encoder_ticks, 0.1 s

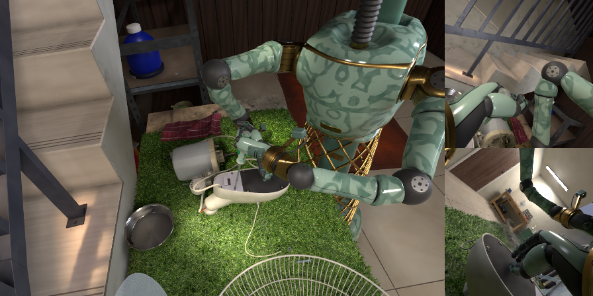R joints 104 18 -13 132 -71 83 -36, 285 -111 102, 37 35 -86, 37 79 48, 7, tips 12 30 104, 18 50 105, 4 50 105. L joints 62 12 106 84 -39 -35 7, 304 -163 290, -75 -66 -8, -65 75 -7, 0, tips 30 -57 88, 16 -32 54, 5 -32 52. Torso joints 472. Camera 730 144 740, -52 -48 -71, -60 79 -10
3226,2251,1905,3554,1240,2990,1633,7,12,30,104,18,50,105,4,50,105,2759,2181,3254,3006,1604,1645,2124,0,30,-57,88,16,-32,54,5,-32,52,472

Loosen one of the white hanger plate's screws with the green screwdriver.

3214,2252,1910,3537,1242,2985,1639,29,11,7,106,18,49,105,4,50,105,2769,2232,3133,3188,1524,2048,2261,0,28,-61,85,16,-34,49,5,-34,47,472
